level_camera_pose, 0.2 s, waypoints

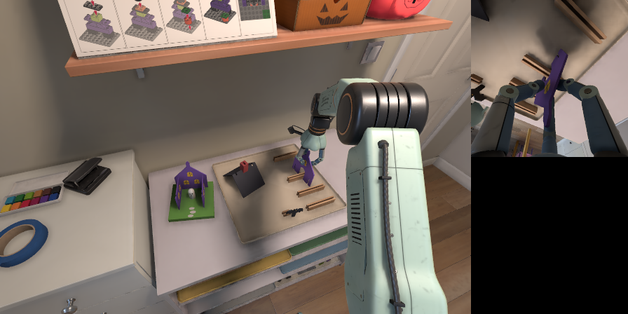R 287 607 594, 0 100 0, 91 0 42, 21, tips 0 -18 147, 16 9 147, -16 10 147. Base. Camera 710, 0 70 71, 100 0 0
R572652398500600500591500542021t500500500i500500500m500500500 B500500500

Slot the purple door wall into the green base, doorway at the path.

R572652399500600500591500542011t500505500i495498500m504497500
